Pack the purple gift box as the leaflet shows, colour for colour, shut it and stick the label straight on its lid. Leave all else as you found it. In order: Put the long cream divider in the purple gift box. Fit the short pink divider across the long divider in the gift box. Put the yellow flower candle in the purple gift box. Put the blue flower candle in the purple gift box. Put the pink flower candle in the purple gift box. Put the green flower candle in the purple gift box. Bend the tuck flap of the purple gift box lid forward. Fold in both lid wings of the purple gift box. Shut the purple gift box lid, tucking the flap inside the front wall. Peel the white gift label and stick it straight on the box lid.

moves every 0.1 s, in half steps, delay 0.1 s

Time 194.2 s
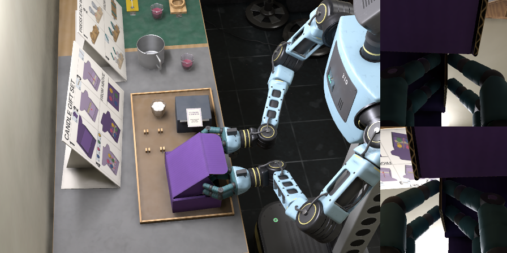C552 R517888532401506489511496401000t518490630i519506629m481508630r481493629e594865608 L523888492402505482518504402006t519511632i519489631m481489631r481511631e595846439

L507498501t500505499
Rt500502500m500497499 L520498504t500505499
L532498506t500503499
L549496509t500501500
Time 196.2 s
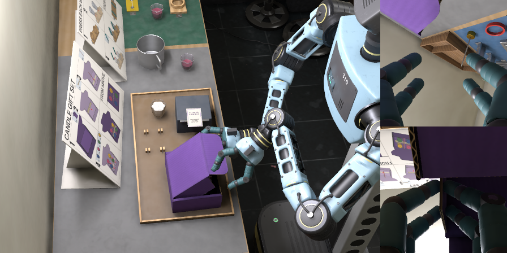C552 R518888532401506489511496401000t518490630i519507629m481509630r481493629e594865608 L534861486439567458575532443052t519534631i519466631m481466631r481534631e585830437

Rt500501500r500502500 L473466554552454461500e442430545
Ri500499500m500499500r500501500 L474470555554454460500e453436541
Rt500499500i500501500r500499500 L473482558554454460500e463440534
Ri500502501m500501500r500499500 L475496562554452460500e468444534
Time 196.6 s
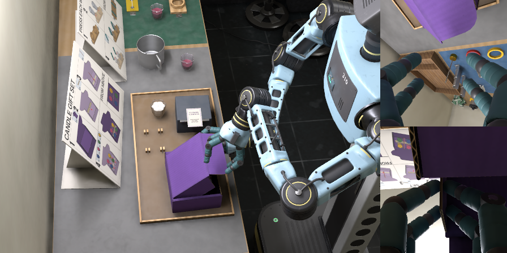C552 R518888532401506489511496401001t518490631i519507629m481510631r481492629e594865608 L530856495467589467593525474052t519534631i519466631m481466631r481534631e576819444

Rr500498501 L476520568554452460500e472462538
Ri500502501m500500499 L479544571551456463500e480498541
Ri500503501m500501500r500498501 L484570562543464470500e491528536
Rr500499501 L489582546531474478500
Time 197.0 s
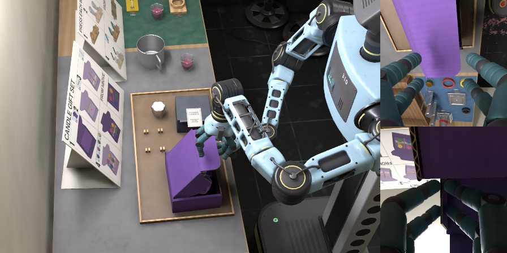C552 R517888532401506489511496401004t518489631i519509630m481510630r481490630e594865608 L526860507494599489600506505052t519534631i519466631m481466631r481534631e572816450

Ri500502501 L496572524519484488500
hold
L501526502i500493502
Li500489503
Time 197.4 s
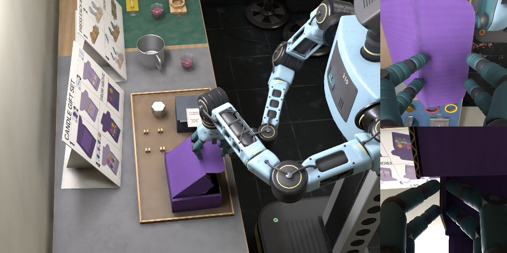C552 R518888532401506489511496401006t518489631i519511631m481511631r481489631e594865608 L526869511502600500599498515042t519534631i519475629m481466631r481534631e573821452

Li500486503
Rt500501501 Li500482503
L500500500500500500500i500480503
Li500478503
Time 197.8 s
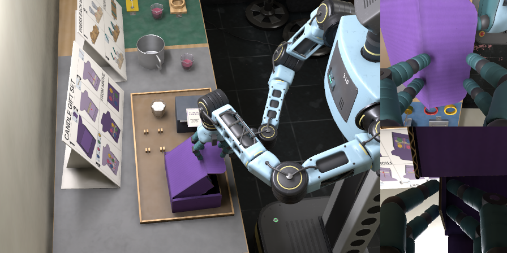C552 R518888532401506489511496401007t518488631i519511631m481511631r481489631e594865608 L526869511502600501599498515041t519534631i519477629m481466631r481534631e573821452

Li500477502
Rt500501499 Li500478501
hold
L499514498497502499500i500478500
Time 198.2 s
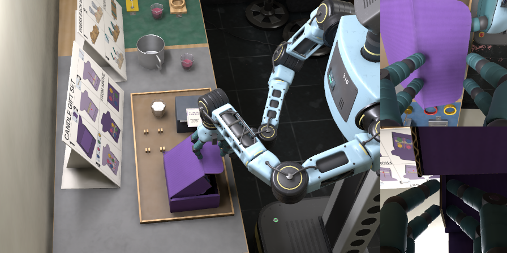C552 R518888532401506489511496401007t518488632i519511631m481511631r481489631e594865608 L526868512502600502599498516048t519534631i519470631m481465631r481534631e573820452

R498502501 L496530497
R500504500t500496499i500505500m500505501r500495500 L496538496496504497500i500479500m500501500
R504502500t501495499 Li500479500
R516500501t500495499m500505500 Li500481499m500502499
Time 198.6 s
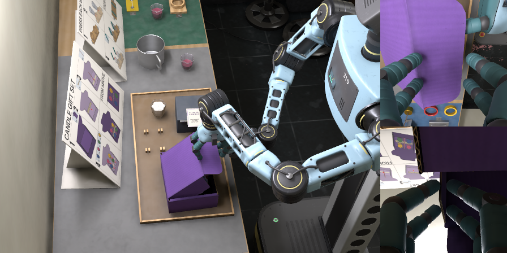C552 R518888532401506489511496401010t518487631i519513631m481512631r481487631e594865608 L525871512502600501599498515055t519534631i519463632m481464631r481534631e573822453

R533498504t500498500 Li500485499m500505499
R552496505 L504508496498500501500i500488499m500506499
R567494509 Li500492499m500507499
R564492524 Li500498500m500502500
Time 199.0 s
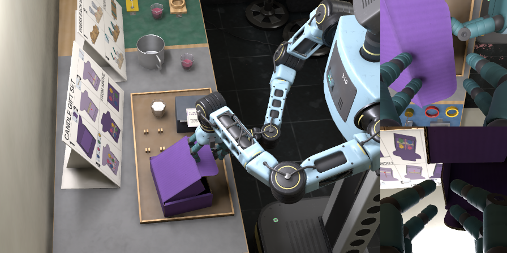C552 R523888532401506489511496401016t519484631i519516631m481516631r481484631e597866610 L525872511502600500599498514065t519534631i519453631m481466631r481534631e573822453

R541488555 Li500502500m500499501
R512482577504496504500t500496500i500504500m500504500r500496500 Li500505500
R488476584515490508500 Li500507501
R473470567530480514500 Li500508500
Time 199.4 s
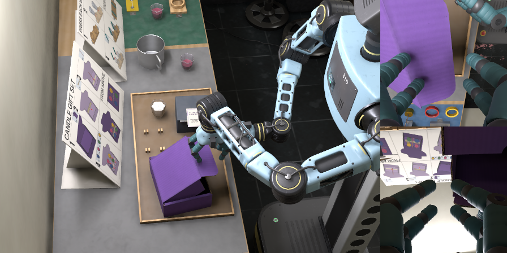C552 R529886541401506488512498401019t519482631i519518631m481518631r481482631e600862622 L525873511502600500599498514063t519534631i519455631m481466631r481534631e573822453

R463464538546468520500 Li500509500
R459462512557460525500e455438563 Li500510500
R457464499563456527500 Li500510500
R455468496564456529500 Li500505500
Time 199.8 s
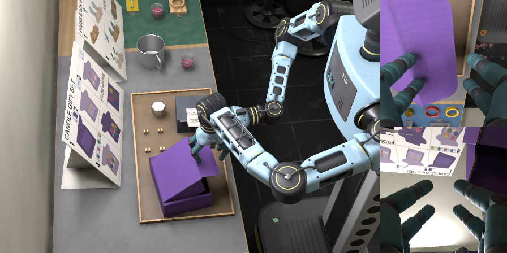C552 R523880547404500471528524407024t519480631i519520631m481520631r481480631e594853633 L525873511502600500599498514054t519534631i519464631m481466631r481534631e573822453

R453474496565454528500 Li500501500
R454480498565454528500
R455486500565454528500
R454492498564454526500 Lm500500499
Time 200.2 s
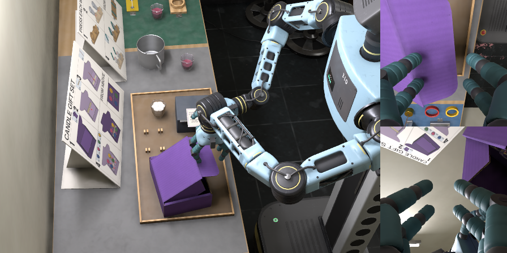C552 R515876546415501447542560432024t519480631i519520631m481520631r481480631e589843639 L525873511502600500599498514052t519534631i519466631m481466631r481534631e573822453

R453496496566454525500
R453496490567454527500
R451496482567454527500
R451496473565454528500
